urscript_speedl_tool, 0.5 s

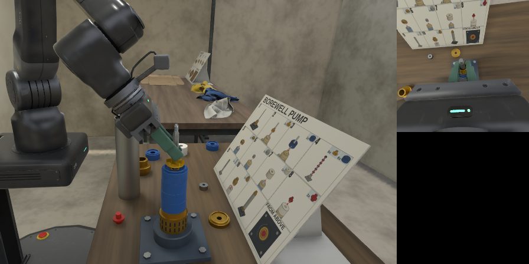R -33 199 446, 63 77 12, 18 0 -98, 14. Base. Camera 1129, 2 33 94, 100 -6 0

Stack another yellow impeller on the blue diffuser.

speedl(in_tool([-0.016, 0.000, 0.017, 0.00, 0.01, 0.00]), a=5)
rq_move(173)
set_base([0.000, 0.000, 0.000])
